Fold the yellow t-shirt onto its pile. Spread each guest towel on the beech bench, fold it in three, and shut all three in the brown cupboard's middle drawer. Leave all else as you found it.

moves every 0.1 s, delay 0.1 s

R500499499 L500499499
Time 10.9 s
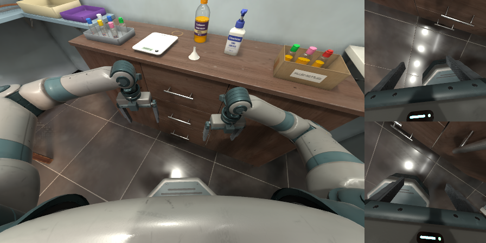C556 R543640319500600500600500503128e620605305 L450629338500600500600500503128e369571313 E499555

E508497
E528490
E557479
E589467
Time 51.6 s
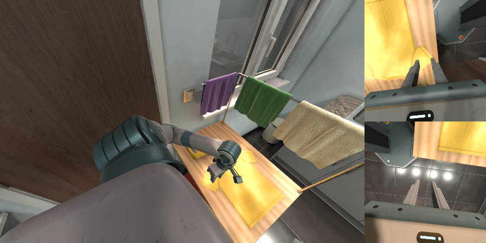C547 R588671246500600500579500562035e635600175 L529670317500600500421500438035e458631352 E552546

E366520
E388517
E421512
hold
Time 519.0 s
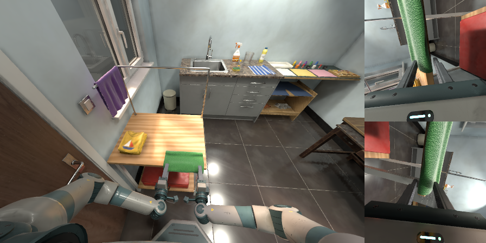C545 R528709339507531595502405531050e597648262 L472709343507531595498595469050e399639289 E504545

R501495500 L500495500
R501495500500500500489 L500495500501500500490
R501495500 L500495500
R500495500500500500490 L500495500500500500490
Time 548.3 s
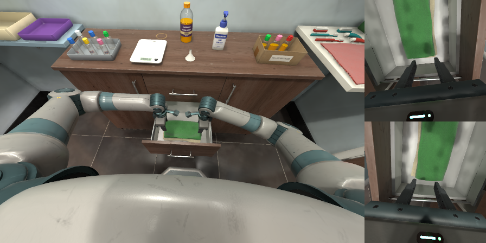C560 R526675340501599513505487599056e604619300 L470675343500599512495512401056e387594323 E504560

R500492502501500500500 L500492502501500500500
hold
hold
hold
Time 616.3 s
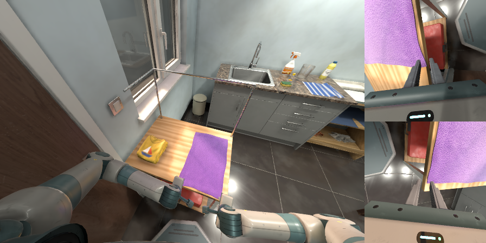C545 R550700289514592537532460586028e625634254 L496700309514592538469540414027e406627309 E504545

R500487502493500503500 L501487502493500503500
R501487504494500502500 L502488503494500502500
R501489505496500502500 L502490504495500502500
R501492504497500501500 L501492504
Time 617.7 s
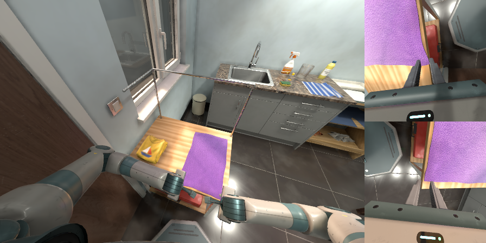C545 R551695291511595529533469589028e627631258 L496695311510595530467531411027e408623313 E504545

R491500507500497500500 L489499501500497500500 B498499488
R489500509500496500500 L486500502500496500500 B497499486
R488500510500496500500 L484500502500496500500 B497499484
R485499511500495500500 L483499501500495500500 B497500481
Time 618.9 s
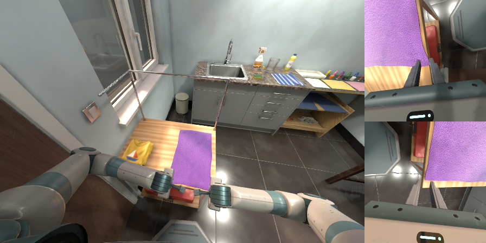C545 R537695302506595530518469593028e616635269 L480695313506595531482531407027e394620309 E504545

R481499511500494500500e487500517 L479500500501494500500 B497499479
R482499510501495500500 L480499500501494500500 B497500480
R484499509501495500500 L482499500500495500500 B497500482
R485499508500496500500 L484499499500495500500 B498499484
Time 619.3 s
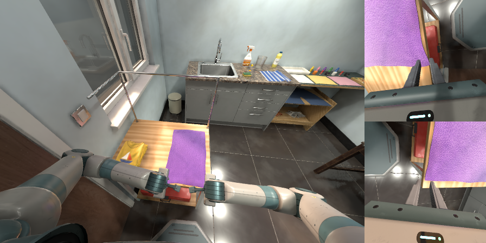C545 R531695306504595531512469594028e612635274 L473695313504595531488532406027e388619306 E504545

R487499506500496500500 L486499498500496500500 B498499487
R490499506500496500500 L489499498500497500500 B498500489
R492499504 L491499499 B499500492
R493499502 L493500498500498500500 B500500494
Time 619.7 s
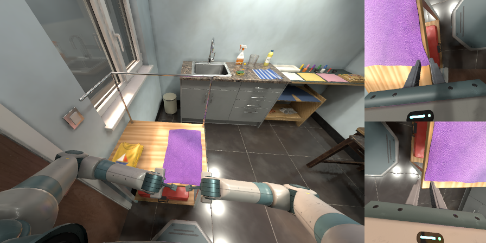C545 R527695309503595531508469595028e609635277 L469695313503595531492531405027e384618304 E504545

L496500499
hold
hold
hold
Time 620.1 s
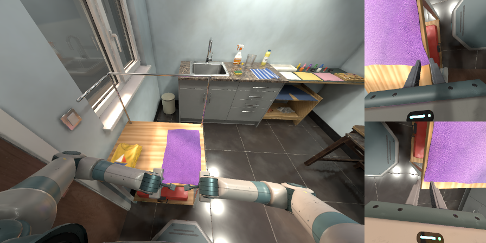C545 R526695309503595531507469595028e608635278 L468695313502595531494531405027e384618303 E504545

R499499502499500500495 L499499502499500500496
R498500505498500500490 L497500506498500500490
R497501510496500501500 L494500512496500500500
R497502513494500501494 L492501515494500501494
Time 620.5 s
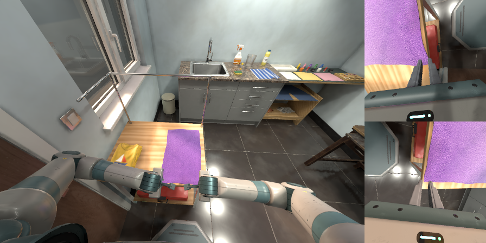C545 R526695310503595530507470595018e607635279 L468695314502595530494530405017e383617304 E504545

R497503517493500501500 L493502517492500501500
R498504519492499501500 L495503517491500501500
R500508520492499501500 L498507515492500500500
R501510521493500501497 L499509514493500500500
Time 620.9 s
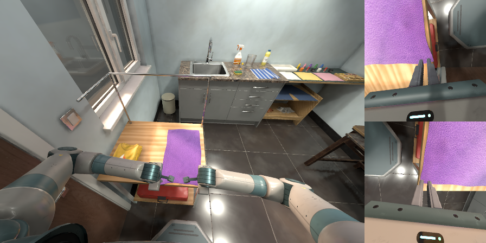C545 R525696315502597523507477597012e606634282 L466696319501597523493523403011e382613306 E504545

R501513519494500501500 L501513511494500500500
R501515516495500501500 L501515509495500500503
R501517511 L500517506496500500500
R501517507498500500500 L500517504498500500500
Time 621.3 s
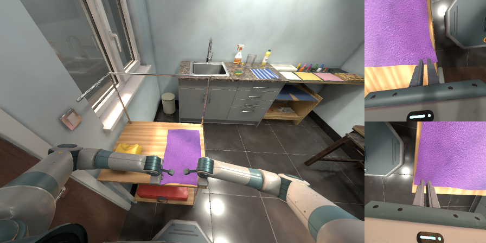C545 R525701322501599515507485599007e605632286 L465701323501599515493515401014e383612308 E504545

R501515503 L500515502499500500495
R500511500 L501511500
R500507499 L500507500
R500503499
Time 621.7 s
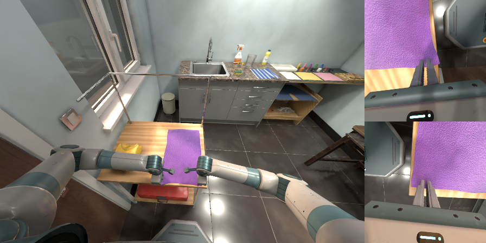C545 R525705323501599514507486599007e604633285 L465705324501599514493514401008e384613307 E504545

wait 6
L501499499
hold
hold
R500500499 L501500499
R500502500 L501502499
R500503500 L501503499
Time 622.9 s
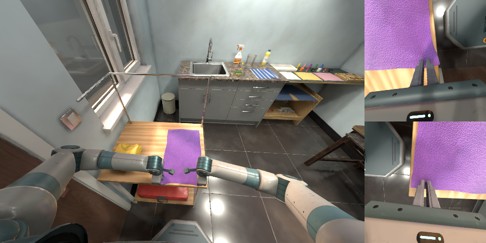C545 R525706323501599514507486599007e604633285 L466706324501599514493514401008e384614307 E504545

R500503500 L501503499
hold
R500501499
R500500499 L501501499
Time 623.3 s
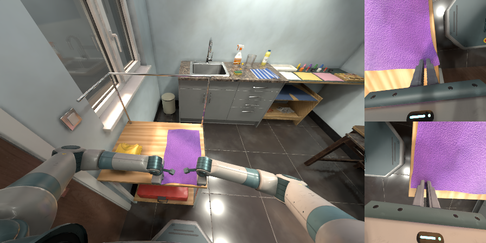C545 R525707323501599514507486599007e604633286 L466707325501599514493514401008e385614307 E504545

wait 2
R500501497 L500500498
R500501495 L500500496
R500501492 L500501494
R500501489 L500501492
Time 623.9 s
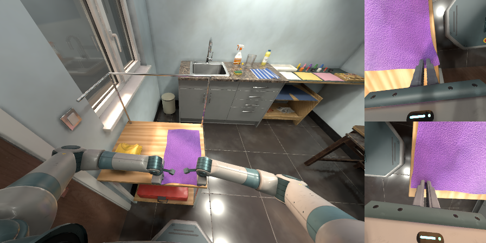C545 R525707323501599514507486599007e604633285 L466706324501599514493514401008e384614307 E504545

R500501487 L499501491
R500502486 L499501490
R500502486 L499501490
R500502486 L499502490
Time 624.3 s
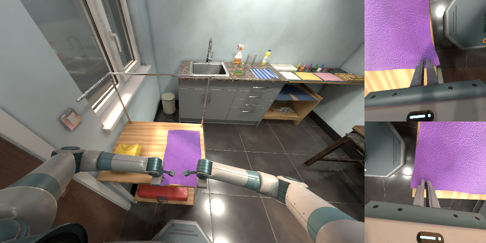C545 R525707319501599514507486599007e604634283 L466706322501599514493514401008e384615306 E504545

R500502487 L499502491
R500502489 L499502492
R500502491 L499502493
R501502493 L499501494
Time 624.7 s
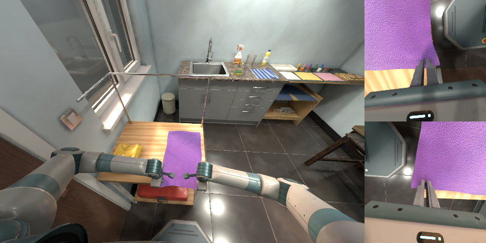C545 R524707316501599514507486599007e605635282 L466707320501599514493514401008e384615305 E504545

R501502495
hold
hold
hold
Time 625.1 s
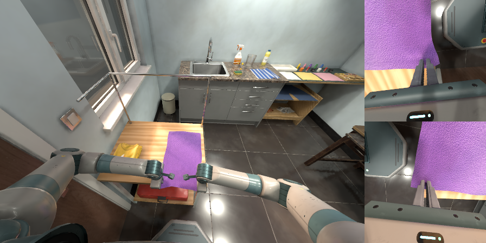C545 R524707315501599514507486599007e605635282 L465707319501599514493514401008e383616305 E504545

hold
R501499497501500500503 L499498498502500500500
R501495496503500500508 L499494497503500500507
R502490495505500500500 L499490496506501500500
R502486494507500499507 L499486495508500500509
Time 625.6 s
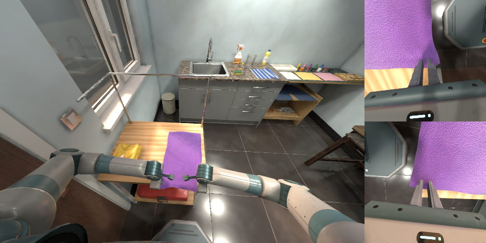C545 R524706314501599516507484598015e605635280 L465705318501599517493517402015e383616304 E504545

R501483492511500499500 L498484492511500500500
R500484490514500499507 L499484490514500500507
R499485488517500499500 L499485488517500499500
R499487486518500499508 L499486486518500499508
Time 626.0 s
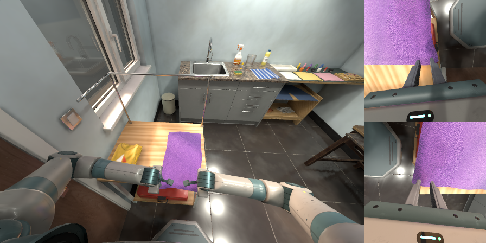C545 R525701312502596529507471595029e607637277 L465701316502595530493530405029e381618301 E504545

R499488485518500499500 L499488485518500499500
R499490484518500498506 L500490484518500499506
R499492485518500498500 L500492485518500498500
R499494486518500499506 L500494486518500498506
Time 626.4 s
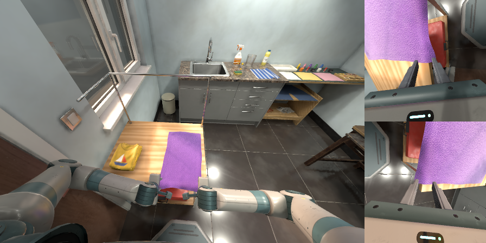C545 R524698308503588547506453588043e606640271 L464698312503588548493548412043e381624294 E504545

R499497488518500499500 L500497488519500498500e503518480
R499500488518500499506 L500500488519500499506
R500503489518501499500e495510481 L500503489518500499500
R499505489518500499504e494510482 L499505489518500499504
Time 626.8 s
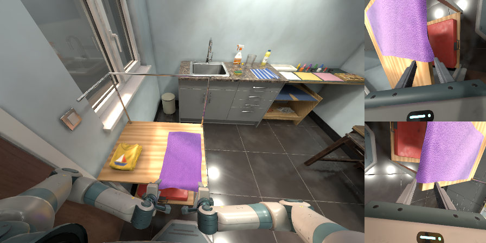C545 R524698304504577563505436577055e606644264 L464697309504577564494564424055e382629288 E504545

R499506490517500499500e494509484 L499506490516500499500
R499507491515500499500 L500507491515501499500
R500506493512500499500 L500506493512501499500
R500505495508500499500 L500505495509500499500
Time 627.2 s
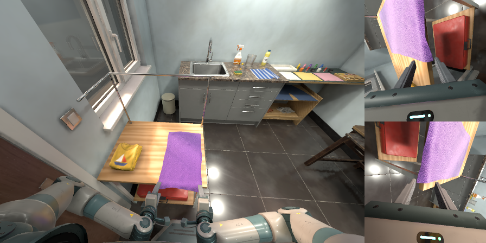C545 R524700302505565576505424565059e604647260 L464699306505565576495576435059e383634282 E504545

R500503497505500500500 L500503496
hold
hold
hold
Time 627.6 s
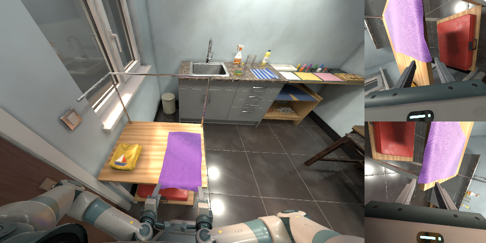C545 R524700301505562578505421562059e603647258 L464700305505561579496579439059e384636280 E504545

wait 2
R500502499 L501502499
R500505499500500500504 L501506499500500500504
R500510499 L501510499
R500513500500500500503 L501513500
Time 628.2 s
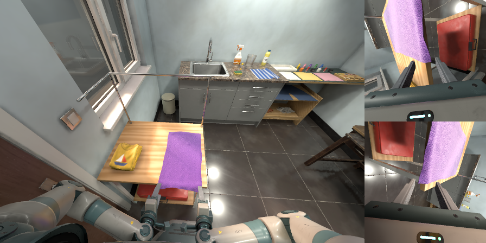C545 R524701301505562578505422562063e603647258 L464701305505562579496579439063e384636280 E504545

R499514500 L501514500
R499514501500499499500 L502514501
R500512502 L502512502
R500509504 L501509503500500500503
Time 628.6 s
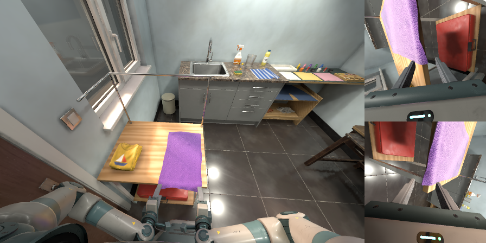C545 R523706302506562578504421562066e602648257 L465706306505561579496579439063e385637279 E504545

R501506507 L500507507
R501504511 L501505511e502496509
R501503514 L501503514
R501502515 L501502515
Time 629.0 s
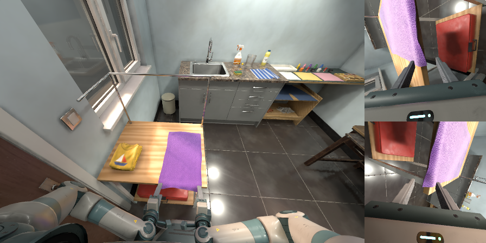C545 R524708304506562578504421562066e602648258 L465709308505561579496579439066e386637280 E504545

R501501513 L501501512
R501500509501500500491e500498508 L501500509500500500490
R500499505 L501498505
R500498502500500500481 L501497503500501500486
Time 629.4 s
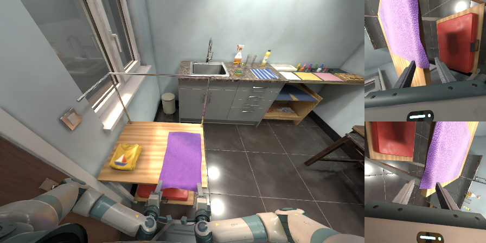C545 R524709308506561579504421561057e602647261 L465709312505561579496579439056e387636282 E504545

R500497501
R500497500500500500489 L500496500500500500489
R500496500 L500496500
R500496500500500500491 L500496500500500500491
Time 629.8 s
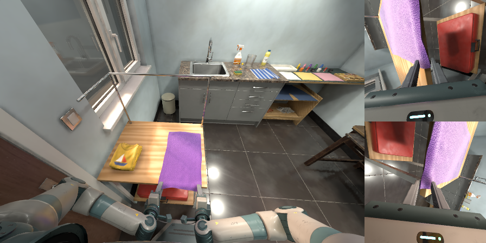C545 R524708309506562578504421562036e602647261 L465708313506562579495579439036e386636283 E504545

R500496500 L500496500
R501497500
hold
hold
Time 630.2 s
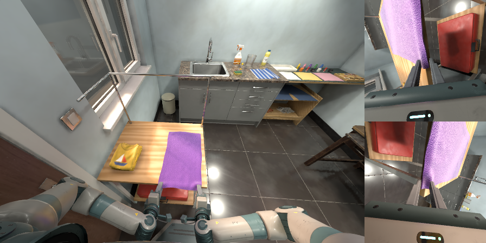C545 R524707309506562578504421562027e602647261 L465707313506562578495579438027e386635283 E504545

R500499499501500500490 L500499499500500500490
R500498499 L500498499
hold
hold
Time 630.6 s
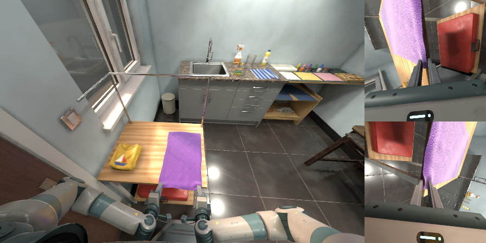C545 R524707309506561579504421561017e602647261 L465707313506562578495579438018e386635283 E504545

hold
R500499499500500500483 L501499500500500500491
L501499499500500500491
L501499499500500500495
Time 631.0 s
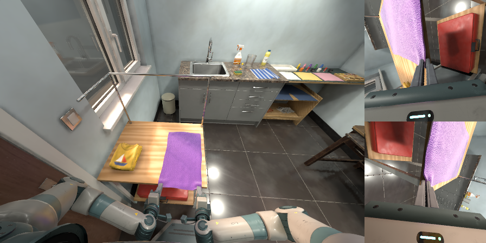C545 R524707309506561579503421561003e602647261 L465707313506562578495579438007e386635283 E504545

hold
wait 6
R501495500498500501500 L500495500499500500500
R501490500496501501500 L500490500497499501500
R501483501493501502500 L500483501495499501500
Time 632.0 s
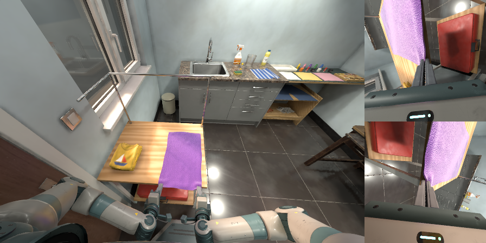C545 R524706309505562578504422562003e603646262 L465706313506562578495578438003e385635284 E504545

R500478502491500501500 L501477502492499501500
R501474505490500501500 L501474504490500501500e493484518
R501473506490500501500 L501473506489500501500e493481521
R501474508489500501500 L501474509489500501500e494480522
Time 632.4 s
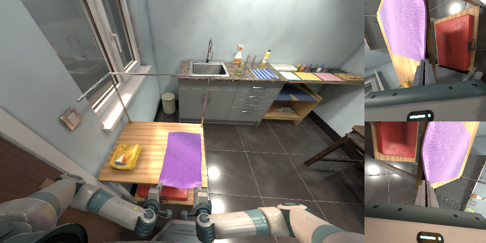C545 R524700310505569572505428569003e605644265 L465700314505569572495573431003e383631288 E504545

R501475510489500501500 L501475510489500501500e495481521
R501475512489500501500 L502476512489500501500e495480522
R502476514489500501500 L502476513489500500500e496480522
R502477515489500501500 L502477515489500500500e497478523
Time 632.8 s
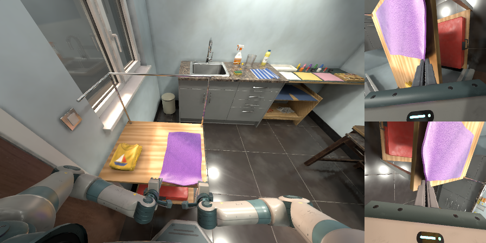C545 R524692314504577563506437577003e606640272 L466692318504577564494564423003e382625294 E504545

R502478517489500500500 L502478516489500501500
R502480518489500500500 L502479518489500501500
R502481520489500501500e501482528 L502480519489500501500
R503482521488500501500e502481527 L502482521489500501500
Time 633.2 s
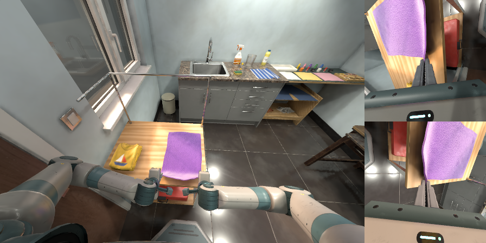C545 R525686319504584554506446584003e607636279 L466686323503584554494554416003e381618301 E504545

R503483522488500501500e502481526 L503483522488500501500
R503485523488500501500e501482524 L503485524488500501500
R503487524489500501500e500483523 L503487524488500500500
R502489525489500501500 L503489525489500500500
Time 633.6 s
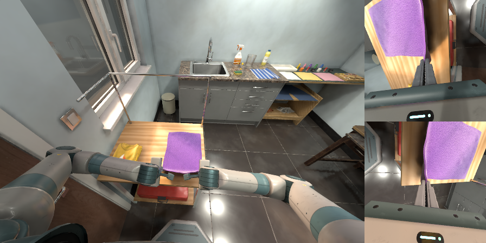C545 R526681326503591542506458590003e607630287 L467681330502590543493543410003e381610308 E504545

R502490525489500501500 L503490525489500500500
R503492526489500501500 L503492526489499501500
R503494526489500501500 L503494527489500501500
R504496527489500501500 L503495527489500501500
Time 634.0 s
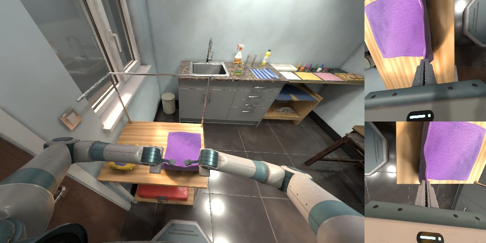C545 R526678333502595532507468594003e607626292 L467678337502594533493533406003e382605312 E504545

R503498527489500501500 L503497527489500500500
R503500527489500501500 L503499527489500500500
R503501527489500501500 L503501527489500500500
R503504527489500501500 L503503527489500501500
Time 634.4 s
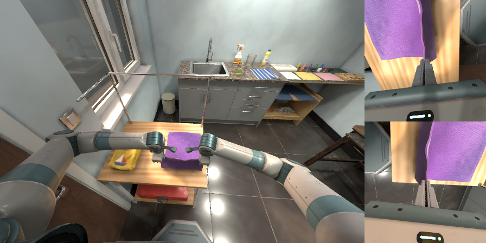C545 R528678343501598519507481598003e604621299 L468678347501598520493520402003e386600318 E504545

R503505527489500501500 L503505527489500501500
R503508526490500501500 L503508526489500501500
R503509525490500501500 L503509525489500500500
R503511524490500501500 L503510524490499500500
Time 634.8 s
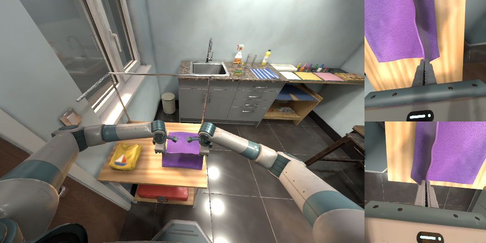C545 R528680352500600507507493600003e600618303 L469680356500600507493507401003e391598322 E504545

R503513522489500501500 L503512522490500500500
R502514521489500501500 L502515521490500501500
R503515520489500501500 L502516520489500501500
R502517519490500501500 L502517519489500501500
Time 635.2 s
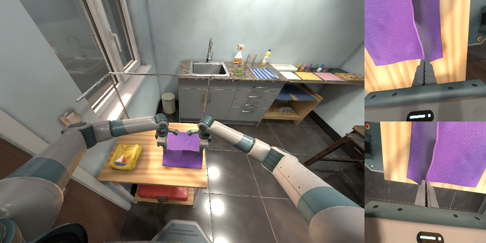C545 R529684358500600496507504600003e595617307 L470684362500600497493497400003e397599324 E504545

R503519518490500501500 L502518518489500501500
R502520516490500501500 L502520517490500501500
R502521515490500501500 L501521515490500501500
R501522513489500501500 L501522513490500501500
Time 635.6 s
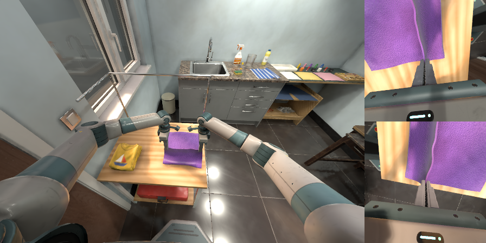C545 R530690364498599484507516598003e587615311 L471690368499599484493484401003e406600327 E504545

R501522511490500500500 L501523511490500501500
R501521508491500500500 L501521508490500501500
R501519505492500500500 L501519505492500501500
R501515503493500500500 L500515503494500501500
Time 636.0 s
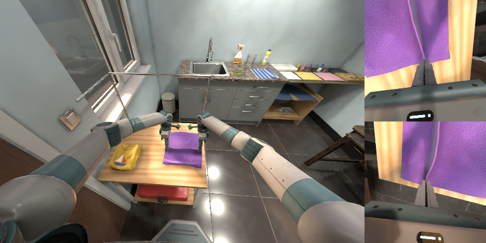C546 R530697369498596472507528596003e575614316 L471697372498596473493473404003e419603329 E504545

R501511501495500500500 L500511501495500501500
L500506500
hold
hold
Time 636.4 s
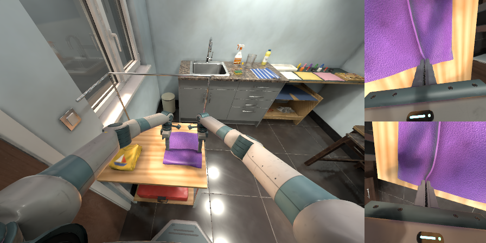C546 R530702370497594466507534594003e565612318 L471701374498594466494466406003e429605330 E504545

hold
hold
hold
hold
hold
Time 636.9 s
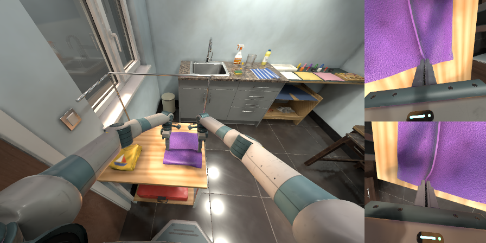C545 R530702370497594466507534594003e565612318 L471702374497594466494466406003e430605330 E504545

R501498498
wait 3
R500497499501500500515 L500500500501500500515
R499496501502500500521 L501500502502500499521
R500496505504500500500 L501499506504500499500
R500496509506500500500 L502497510506500499500
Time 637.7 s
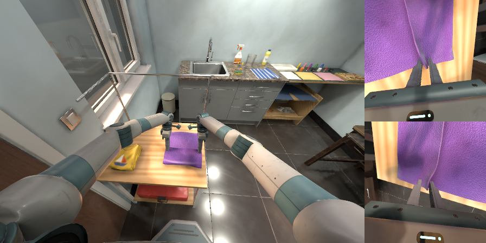C546 R530702370497594467507533594024e566612318 L471702374498594467494467406024e430605330 E504545

R501497513508500499500 L501497513509500499500
R501497515510500499500 L501497516510500499500e494494502
R501498517511500499500 L501497517511500500500
R502497516511500499500 L501497517511500500500
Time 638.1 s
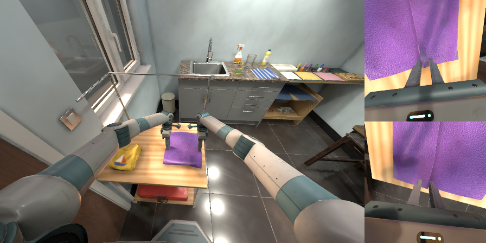C546 R530701374498596474507526596024e568612318 L471702378499597474493474404024e427605330 E504545

R502496513511500500500 L502496513511500499500
R501493508510500500500 L501493507510500499500
R500489503509500500500 L500489503509500499500
R500485499508500500500 L500485499508500499500
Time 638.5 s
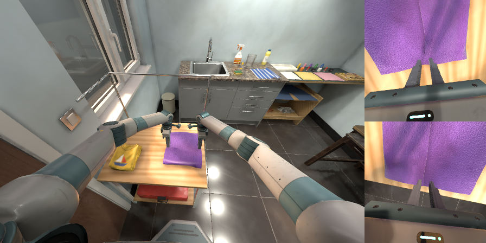C546 R531700379499599486507514599024e575613316 L472700383499599487493487401024e420603330 E504545

R500484496507500500500 L499484496507500499500
R500486494506500500496 L500485494506500499496
R500488492505500499500e516499497 L500487492506500499500
R500489490505500499500 L500488491505500500500
